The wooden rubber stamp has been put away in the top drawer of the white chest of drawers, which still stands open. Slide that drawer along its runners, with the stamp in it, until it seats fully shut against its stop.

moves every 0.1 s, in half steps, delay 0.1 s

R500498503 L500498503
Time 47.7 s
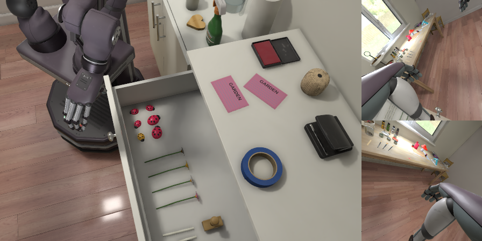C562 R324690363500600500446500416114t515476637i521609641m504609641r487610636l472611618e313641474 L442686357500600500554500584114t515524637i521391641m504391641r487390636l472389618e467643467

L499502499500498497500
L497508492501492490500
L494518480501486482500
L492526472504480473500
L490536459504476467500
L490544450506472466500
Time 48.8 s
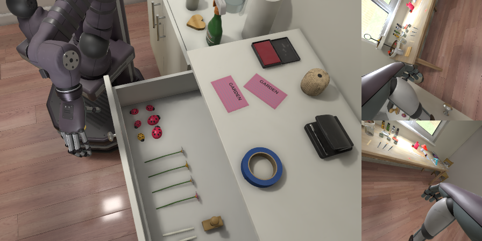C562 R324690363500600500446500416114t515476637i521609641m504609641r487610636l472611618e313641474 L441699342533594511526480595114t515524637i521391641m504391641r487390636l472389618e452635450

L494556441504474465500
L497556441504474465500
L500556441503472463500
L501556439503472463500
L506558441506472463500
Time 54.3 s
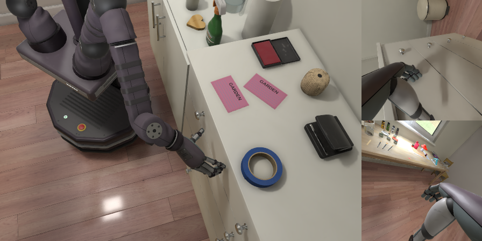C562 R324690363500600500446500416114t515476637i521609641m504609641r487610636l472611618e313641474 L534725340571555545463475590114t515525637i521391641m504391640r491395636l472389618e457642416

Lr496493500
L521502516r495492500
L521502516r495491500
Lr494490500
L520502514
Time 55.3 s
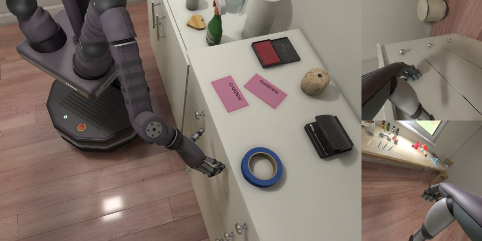C562 R324690363500600500446500416114t515476637i521609641m504609641r487610636l472611618e313641474 L533726341571555544464475590114t515525637i521391641m504390640r489387636l472389618e457642417

R500500503 L429498477r493495499
R497500503 L411498470r502505500
L407498469r503509501
L412498472r506509501
L427498477
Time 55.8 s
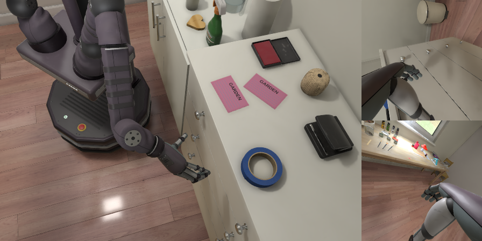C562 R324690363500600500446500416114t515476637i521609641m504609641r487610636l472611618e313641474 L518726335570555546461475589114t515525637i521391641m504390640r484387636l472389618e456642415

L441496483
L455496489
L469496491
L482498496
hold
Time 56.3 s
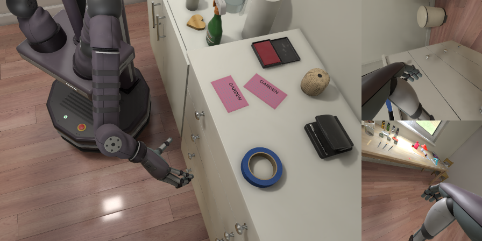C562 R324690363500600500446500416114t515476637i521609641m504609641r487610636l472611618e313641474 L507726331570555546461475589114t515525637i521391641m504390640r487390636l472389618e454643412

hold
hold
hold
hold
hold
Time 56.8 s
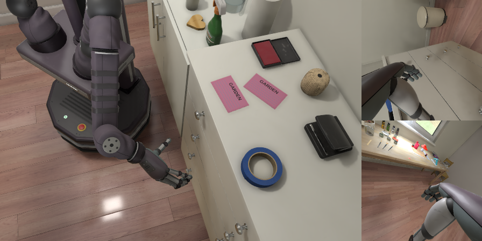C562 R324690363500600500446500416114t515476637i521609641m504609641r487610636l472611618e313641474 L506726331570555546461475588114t515525637i521391641m504390640r487390636l472389618e454643412

hold
hold
hold
hold
hold
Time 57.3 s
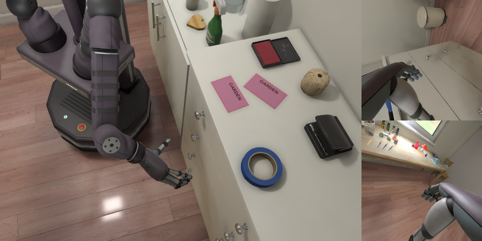C562 R324690363500600500446500416114t515476637i521609641m504609641r487610636l472611618e313641474 L506726331570555546461475588114t515525637i521391641m504390640r487390636l472389618e454643412

done
